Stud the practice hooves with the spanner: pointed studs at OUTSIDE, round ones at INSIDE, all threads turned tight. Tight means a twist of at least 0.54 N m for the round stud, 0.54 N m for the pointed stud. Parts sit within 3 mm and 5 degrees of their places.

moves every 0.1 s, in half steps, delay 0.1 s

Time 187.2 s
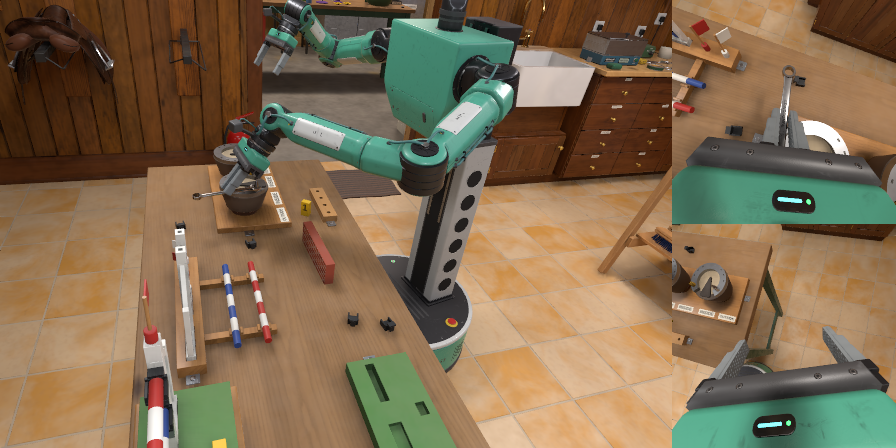C533 R447612652455582464438500578110e507614743 L442649503445579474458500591013e553606470

L496498518500524500500
L496498522500528500500
L497498524500528502500
L499498526500530502500
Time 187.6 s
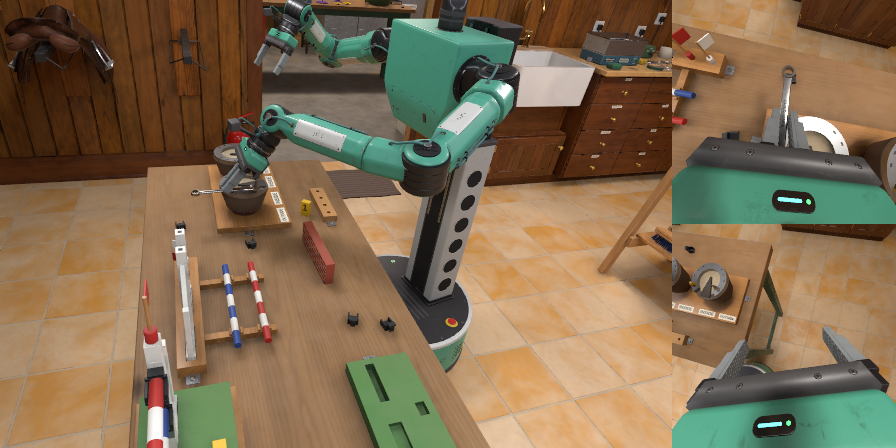C533 R448611652455582464438500578110e507614743 L440649506440579484475501597013e555605469

L499498528500530500500
L501498530502530498500
L502498532502528500500
L505498531502524500500
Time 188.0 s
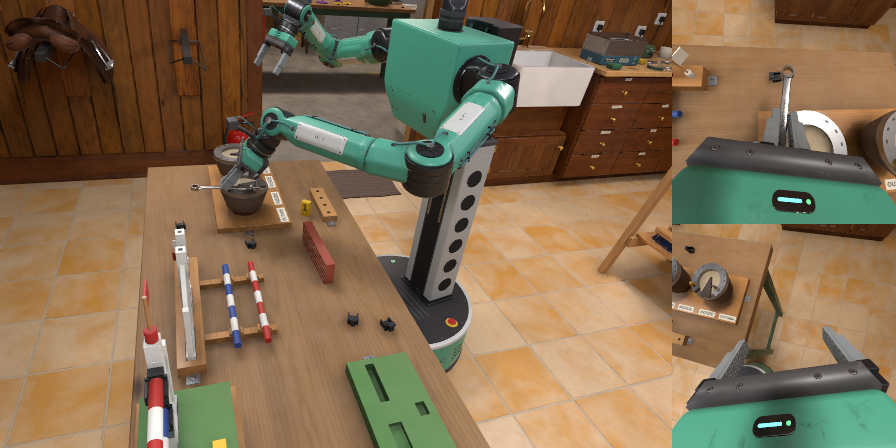C533 R447612651455582464438500578110e507614743 L439649510438579496495501600013e556605468

L505498527502518500500
L506496523502512500500
hold
hold
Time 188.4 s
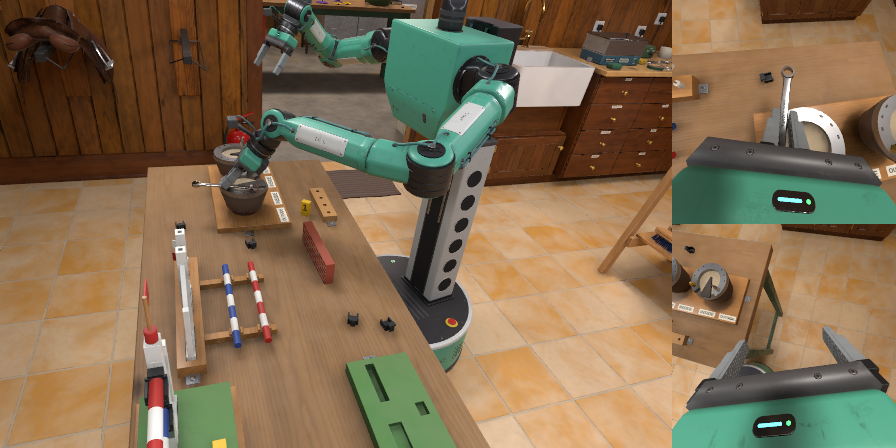C533 R447611651455582464438500578110e507615743 L439649511438578500503502600013e556605468

L506498515504502498500
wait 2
L506496505502498498500
L506496497502494498500
L503496494
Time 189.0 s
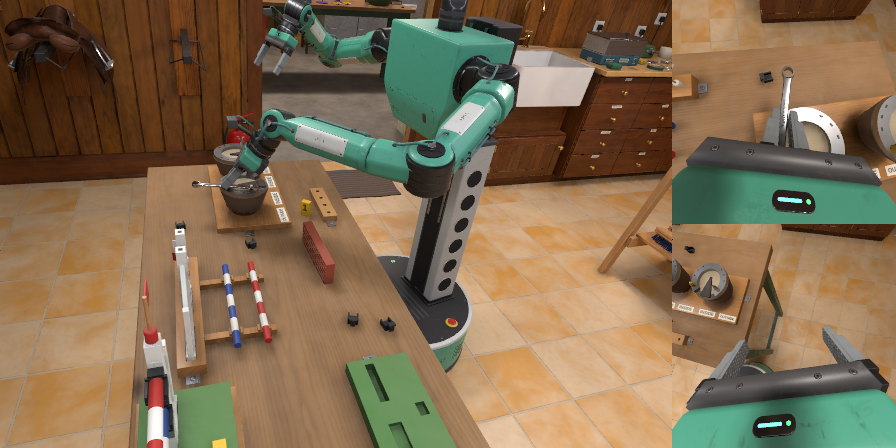C533 R447612652455582464438500578110e508615743 L439649511438579500501501600013e556605468

L496498496502498500500
L485498492
L475498491
L468492495500494500500
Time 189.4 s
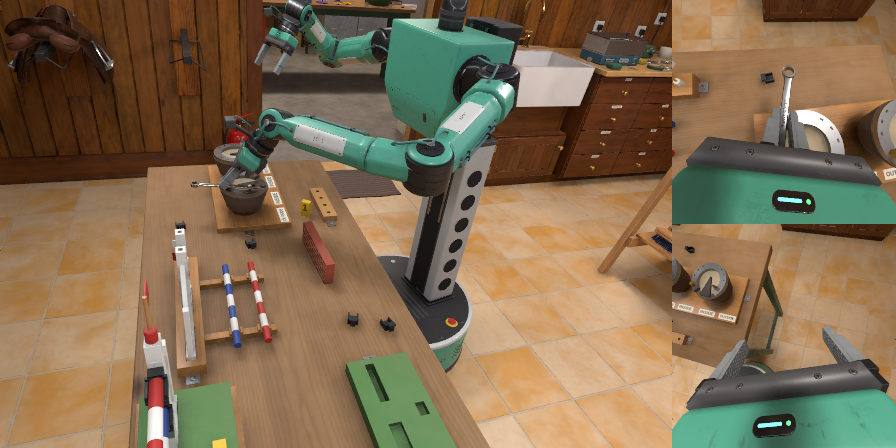C533 R448611652455582464438500578110e507614743 L437649510439579500499500600013e554605470

L465486504500486500500
L470484517500476502500
L479488530500468502500e456494537
L492494535500464500500e455494539
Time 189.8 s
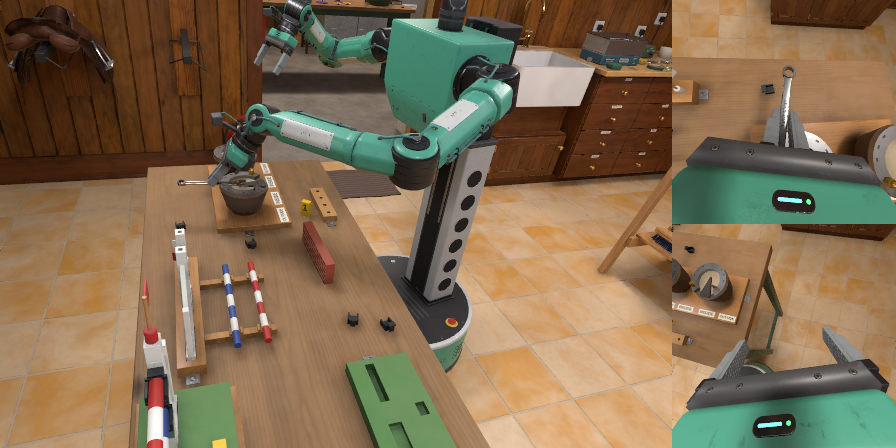C533 R447612652455582464438500578110e507614743 L429647512439579491486500599013e545603476

L502496536500466500500
L513502532500472500500
L517504524500480500500
L517502514500488500500
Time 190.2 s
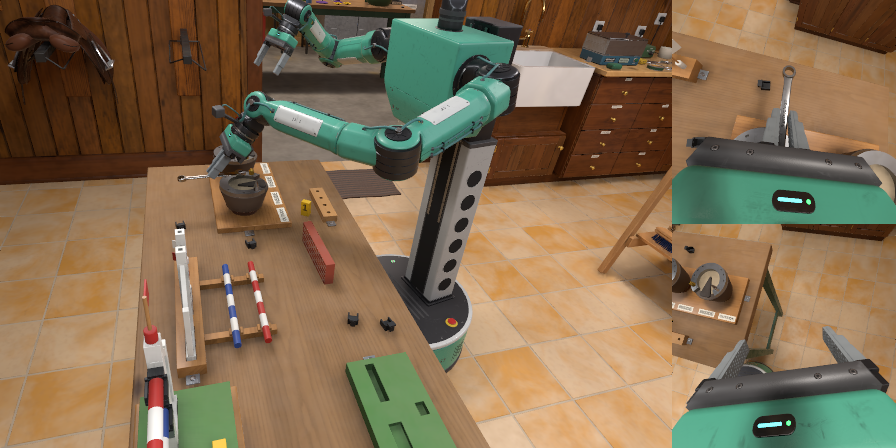C533 R447612652455582464438500578110e507614743 L430648520443579477463500593013e539604482

L513500508
L509500505
hold
L502498500
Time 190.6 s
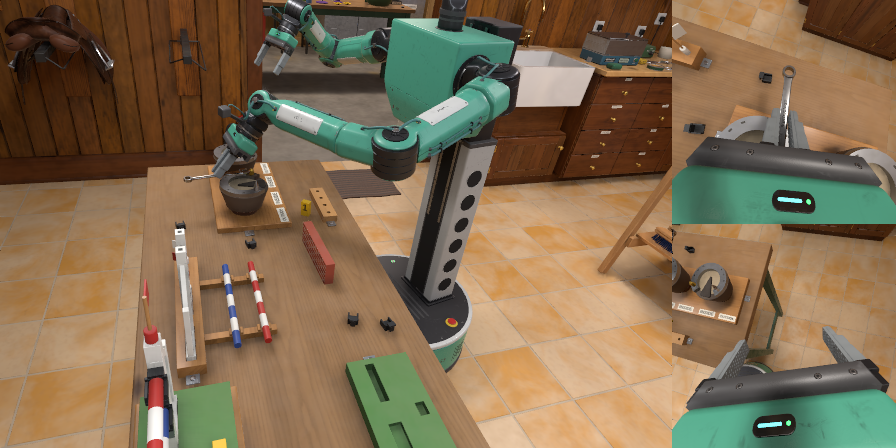C533 R447612652455582464438500578110e507614743 L432648522444579475460501592013e539604482

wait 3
L504498500
L506500503
L506502503
L506502503
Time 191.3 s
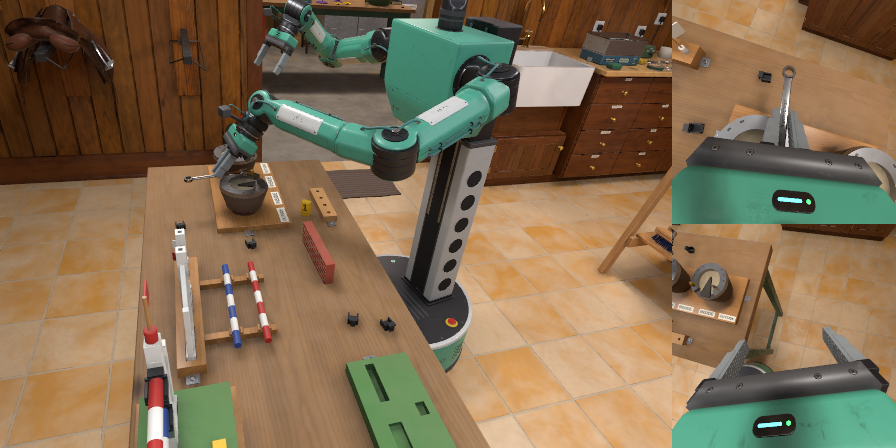C533 R447612652455582464438500578110e507614743 L432649522444579475460500592013e539605482

L508500503
L509498505
L511498507
L511498507
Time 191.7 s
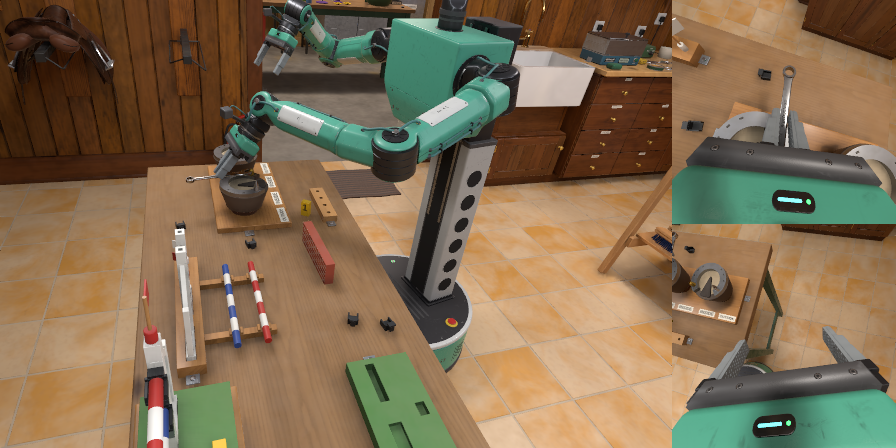C533 R447612652455582464438500578110e507614743 L433649523444579475460501592013e540605482

L511496505
L513498509
L515498510
hold
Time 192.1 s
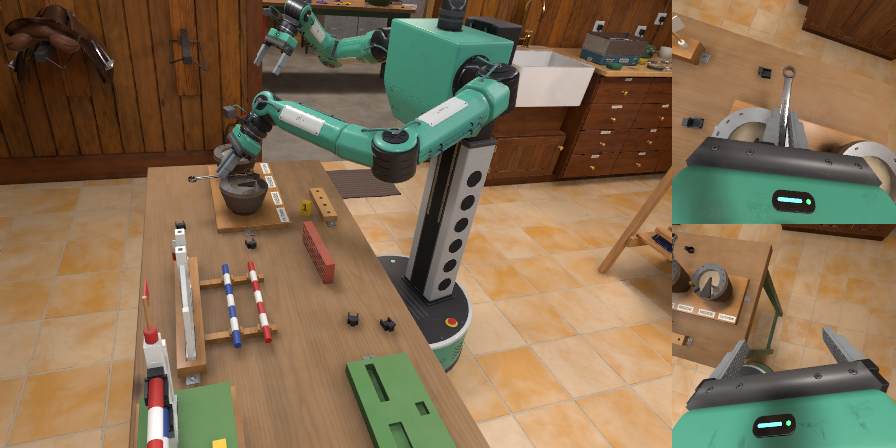C533 R447612652455582464438500578110e507614743 L434649524444579474460501591013e540605482

hold
hold
L499496510502512500500
L494496517500524500500
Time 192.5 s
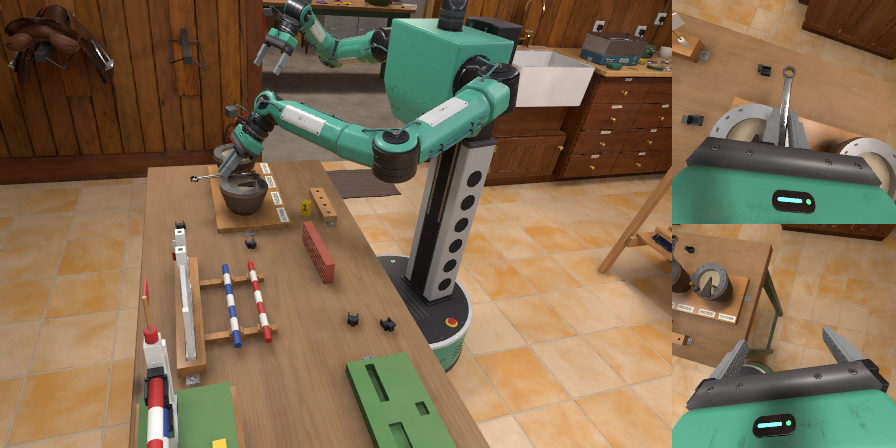C533 R447612652455582464438500578110e507614743 L435649525444579475461501592013e540605481

L494496521500526500500
L495496524502526500500
L497498526502528500500
L497498528502528502500
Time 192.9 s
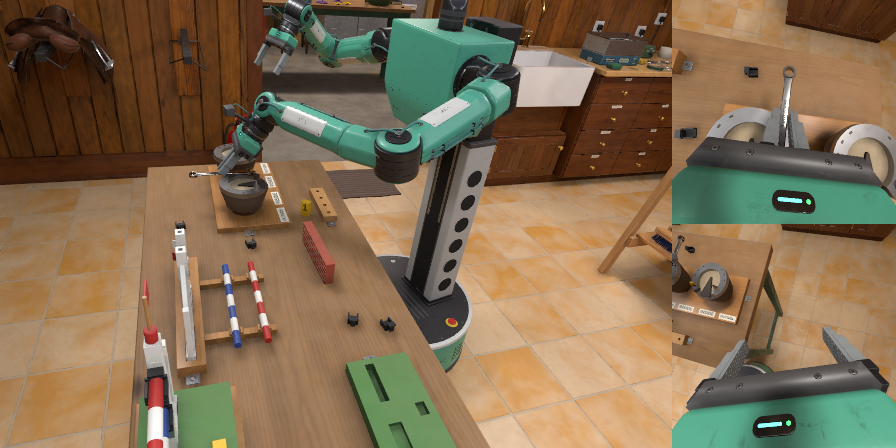C533 R448611652455582464438500578110e507614743 L434649529440579486479501598013e541605480

L499498530502530502500
L500496532502530500500
L501496530502524500500
L503496527502518500500
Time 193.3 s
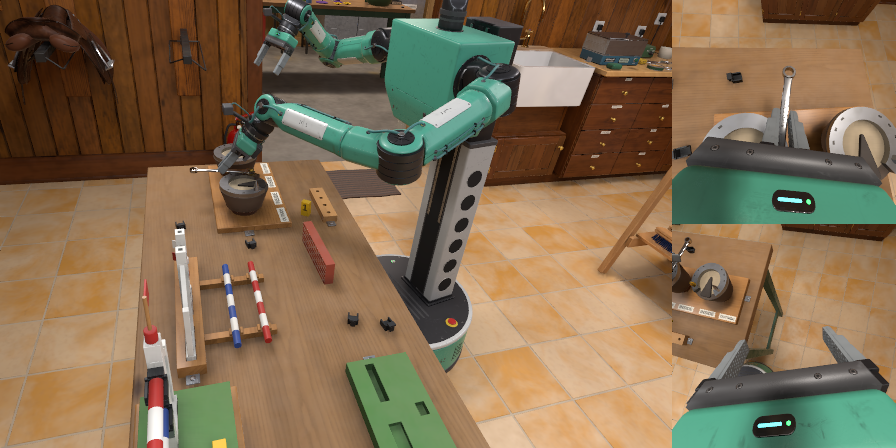C533 R447611651455582464438500578110e507614743 L433649532439579498498502600013e542604479

hold
hold
hold
L504498504504498500500
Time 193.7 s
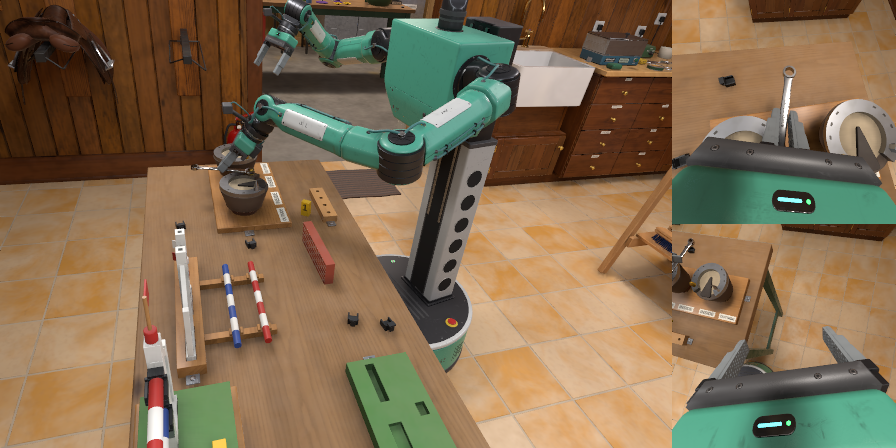C533 R447611651455582464438500578110e507614743 L433649534439579501503502600013e542604479

L502498496504494500500
L499498494
L493496493
L483496492
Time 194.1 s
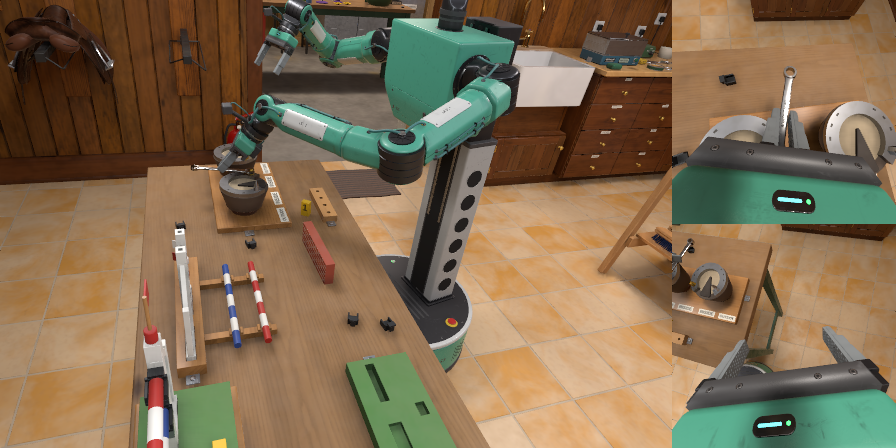C533 R448611652455582464438500578110e508614743 L432649533439579500501500600013e542604479

L477498491500498500500
L468492497500492500500
L465486508500486502500
L469486523500476502500
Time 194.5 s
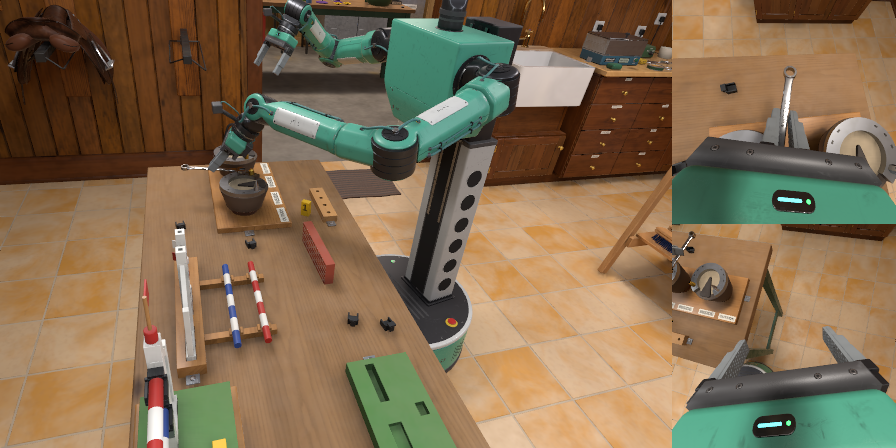C533 R447611652455582464438500578110e507614743 L425648533439579497495500600013e537603484

L478490534500468500500
L492494539500466500500
L502498540500466502500
L510500533500472502500
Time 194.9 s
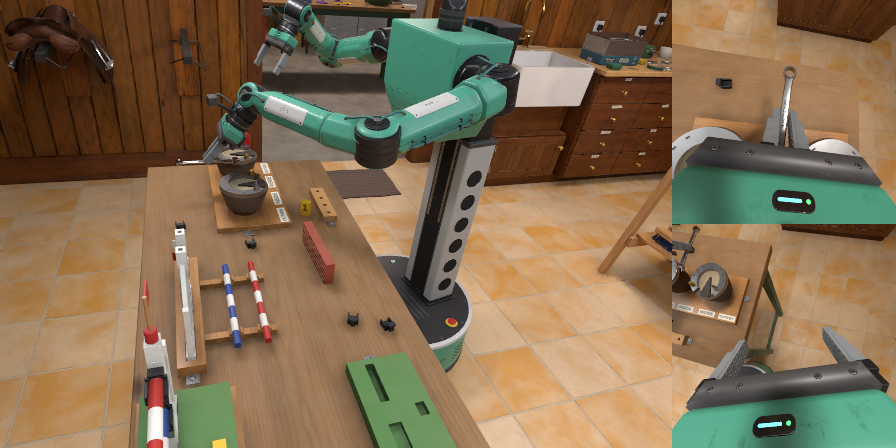C533 R447612652455582464438500578110e507614743 L421647541441579481470500595013e529603495

L517502528500480500500
L518502518500488500500
L513502509
L508500503
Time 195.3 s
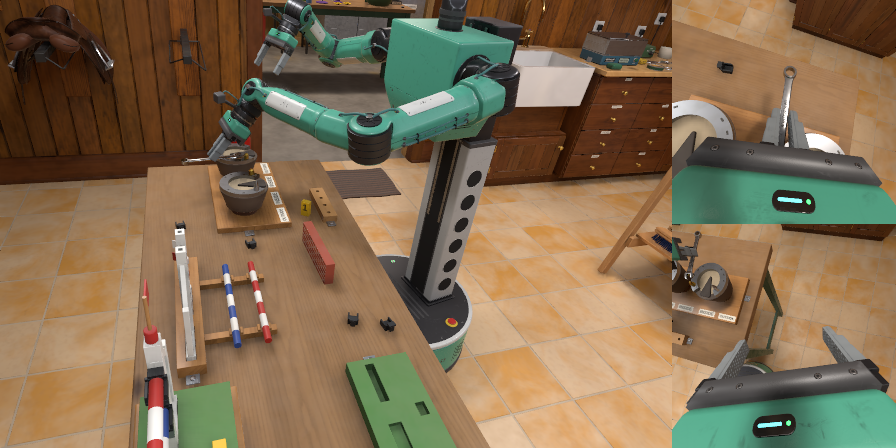C533 R448612652455582464438500578110e507614743 L424648546443579475461500592013e527604499

L506498501
hold
hold
hold
L504498500500498500500
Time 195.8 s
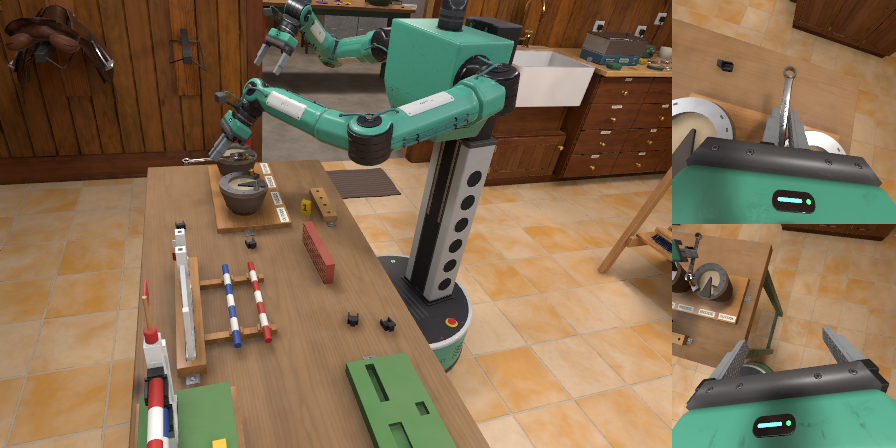C533 R447612652455582464438500578110e507614743 L425648546443579475461500592013e527604499

L506500501
L508502503500498500500
L508502503500498500500
L508500505500498500500
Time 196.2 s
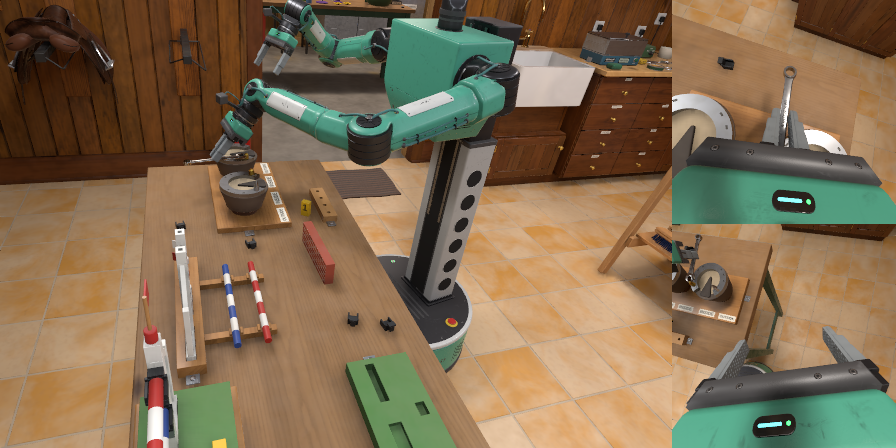C533 R447612652455582464438500578110e507614743 L425649546444579474459501591013e527605499

L508500505
L509498505
L510496503
L510498503
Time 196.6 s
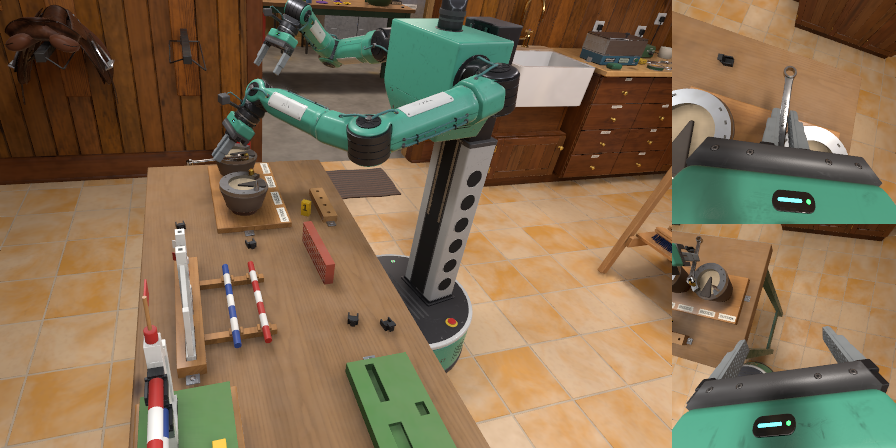C533 R447612652455582464438500578110e507614743 L427649548444579474459501591013e527605499

L509498505
L509498505
L508496505
L508496503
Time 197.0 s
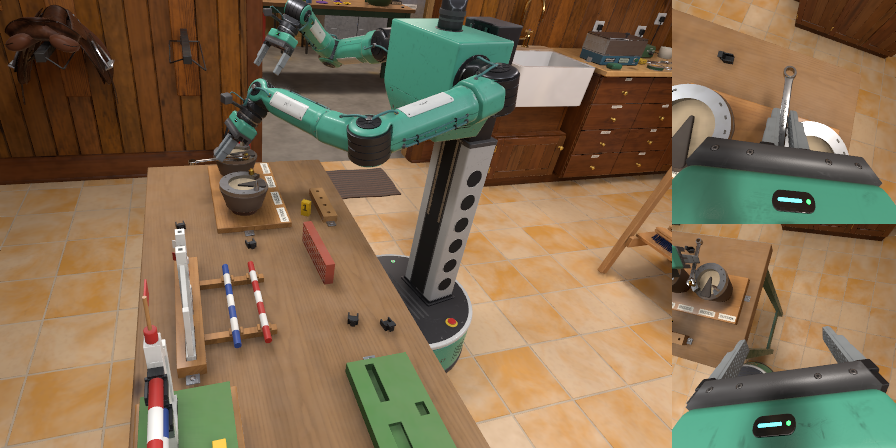C533 R447612652455582464438500578110e507614743 L428649549444579474459501591013e527605499

hold
hold
hold
L501498510502510500500
L496498518502522498500
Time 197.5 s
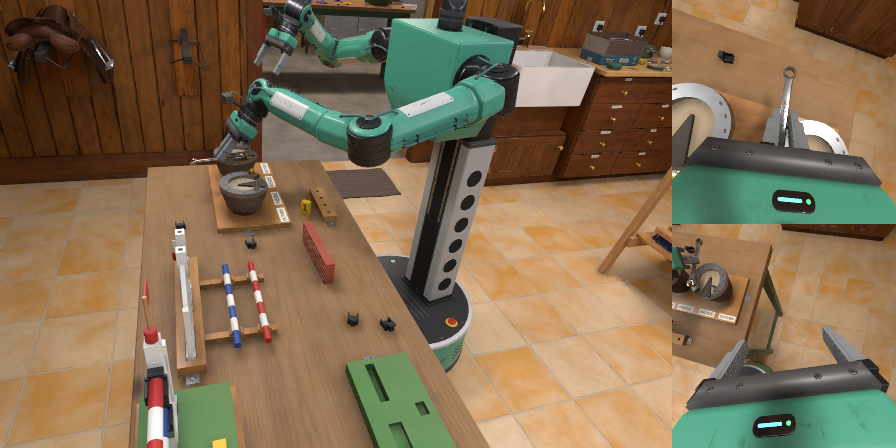C533 R447612652455582464438500578110e507614743 L428649549444579474459501591013e527605499

L495498524500526500500
L497496524500526500500
L497496526502528500500
L499496530502528500500
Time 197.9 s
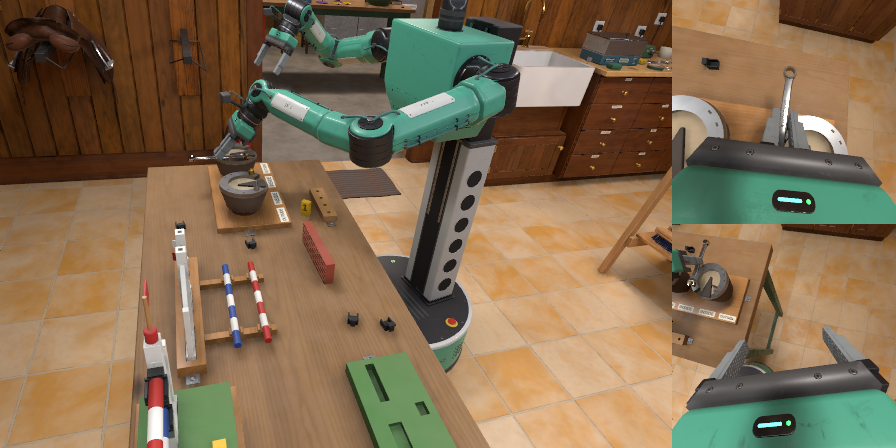C533 R447611652455582464438500578110e507614743 L427649552441579485477501597013e528605497

L500496532502528500500
L500496532502528500500
L503496530502524500500
L503496527504518502500
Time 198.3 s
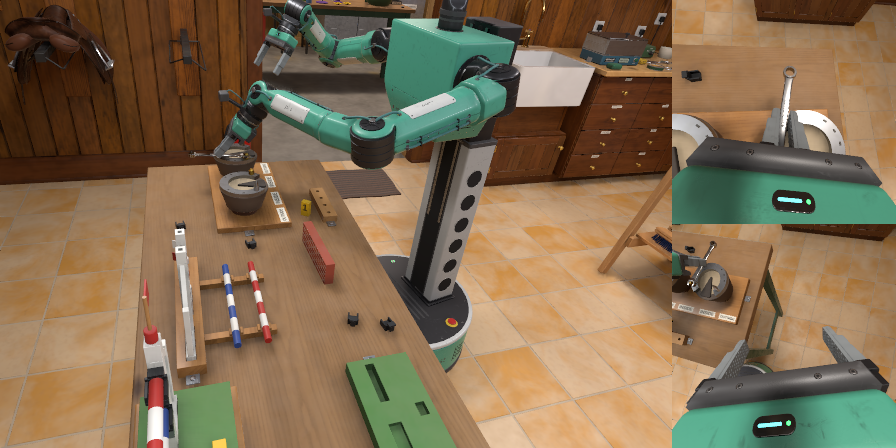C533 R447611651455582464438500578110e507614743 L426649556439579496495502600013e529605496

L504496523
hold
hold
L505496507504498500500
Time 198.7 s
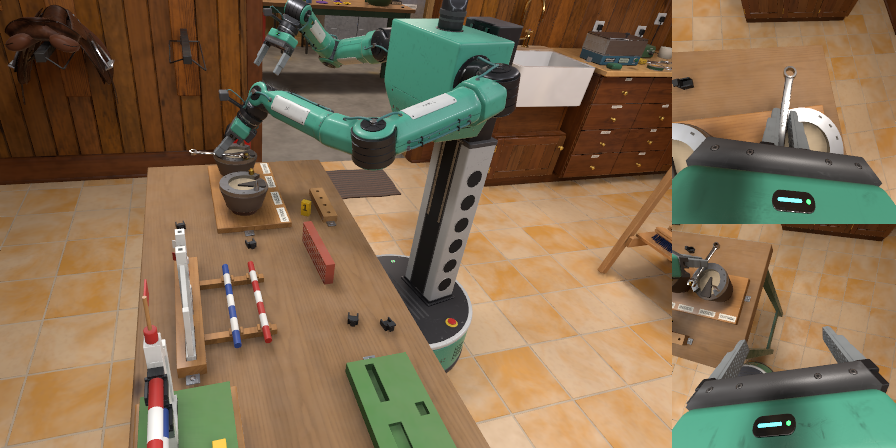C533 R447611652455582464438500578110e507614743 L426649557439579499500502600013e529605496

L504496496504494500500
L501498494
L494498495
L485498492
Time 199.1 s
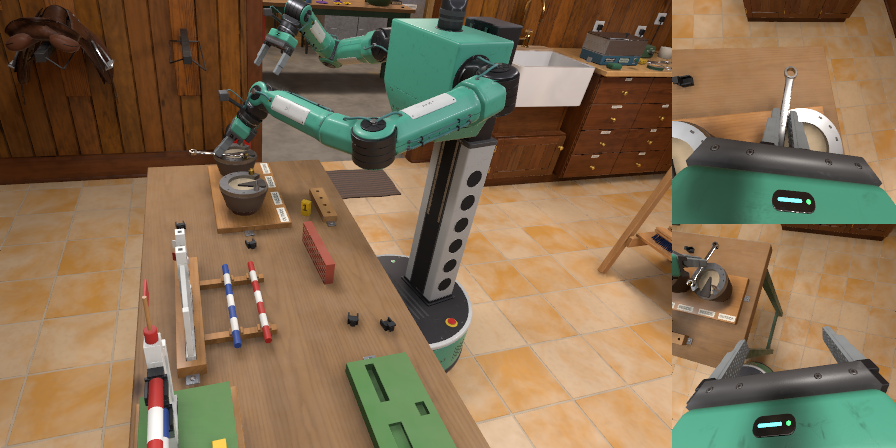C533 R448612652455582464438500578110e508614743 L426649557439579499498500600013e529605496

L477498491500498500500
L468492495500492500500
L465486504500486500500
L472486517500476502500
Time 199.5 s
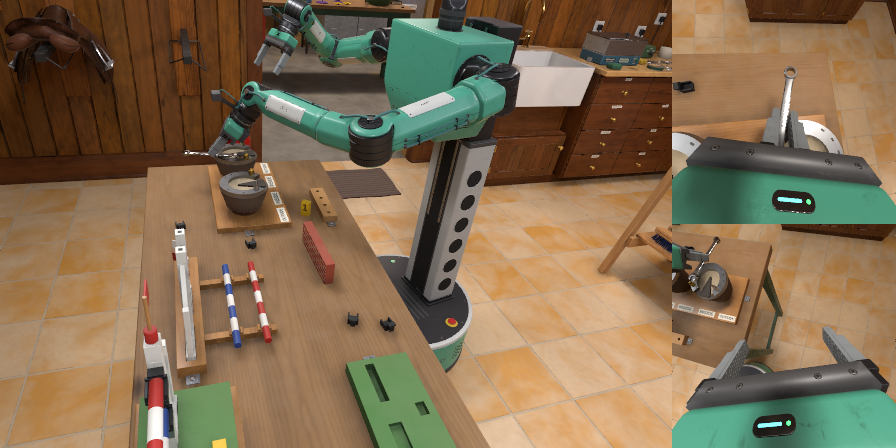C533 R447612652455582464438500578110e507614743 L419649556439579496494500600013e525604501

L481488528500468502500
L492492535500466500500
L502496536500468500500
L511500529500472500500
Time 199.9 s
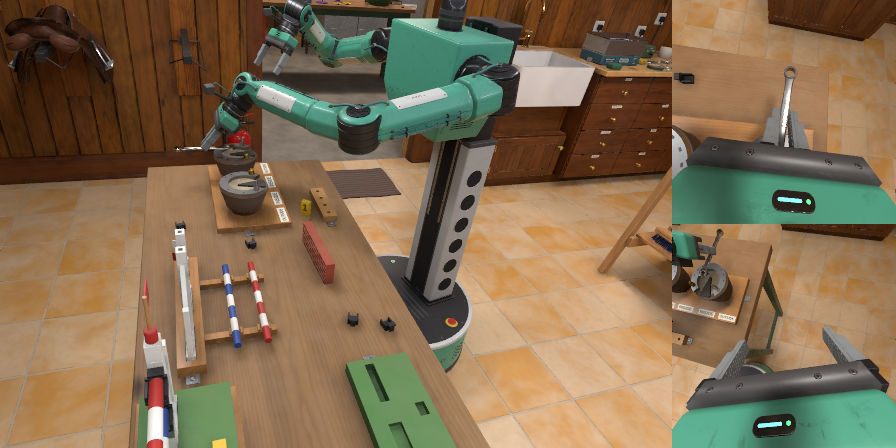C533 R447612652455582464438500578110e507614743 L415647562442579482471500596013e519603514

L518502522500480500500e489496531
L517502514500488500500
L513500509
L509500505
